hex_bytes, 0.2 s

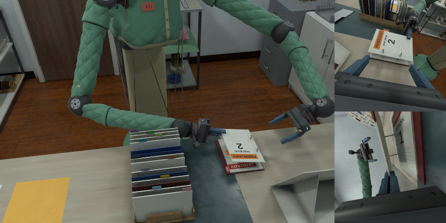R 227 939 1027, 98 18 3, -18 98 -2, 3. L 454 885 964, -84 54 -10, -12 0 99, 110. Base. Camera 1012, -2 62 79, 100 3 0

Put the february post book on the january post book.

8028D483C7A37F87FCFF3800800800800800800000800800800
